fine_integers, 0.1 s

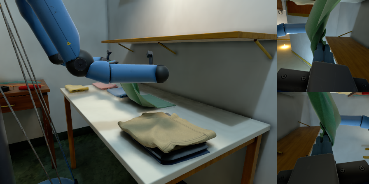R 543 -104 215, 11 99 -11, -99 9 -12, 4. L 543 114 215, 10 -99 -11, 99 9 12, 4. Base. Camera 42 -901 350, 52 82 -25, 84 -54 0
54264,-10425,21488,-12657,12520,9965,408,54265,11393,21501,12727,12452,-9959,447,0,0,0

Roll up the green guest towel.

54286,-10425,21246,-11770,13601,11076,104,54235,11309,21268,11889,13619,-11061,0,11,-1,0
